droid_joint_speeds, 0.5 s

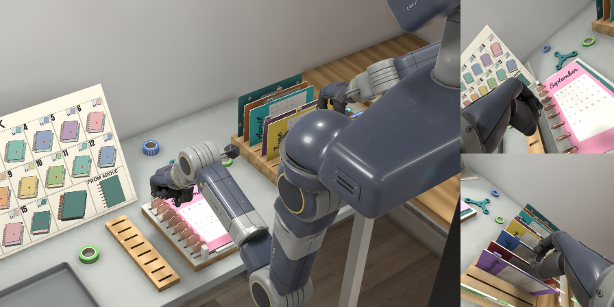R joints 59 90 -121 107 29 -42 84, 508 -249 981, 10 0 -99, 99 0 10, 4, tips 15 37 124, 24 57 126, 6 56 125, -10 40 66, -22 39 59. L joints -2 15 -1 91 -1 -69 2, 537 176 907, 0 0 -100, -100 1 0, 0, tips 21 -44 80, 17 -48 125, 6 -44 75, -10 -40 66, -22 -38 60. Torso joints 689. Base. Camera -526 851 2049, 62 -48 -62, -59 -81 3

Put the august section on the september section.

[0.01, -0.13, -0.04, -0.06, -0.13, 0.00, 0.01, 0.96, 0.000, 0.000, 0.000, 0.000, 0.000, 0.000, 0.000, 0.000, 0.000, 0.000, 0.000, 0.000, 0.000, 0.000, 0.000, 0.00, 0.00, 0.00, 0.00, 0.00, 0.00, 0.00, 1.00, 0.000, 0.000, 0.000, 0.000, 0.000, 0.000, 0.000, 0.000, 0.000, 0.000, 0.000, 0.000, 0.000, 0.000, 0.000, 0.000, 0.000, 0.000, 0.000]
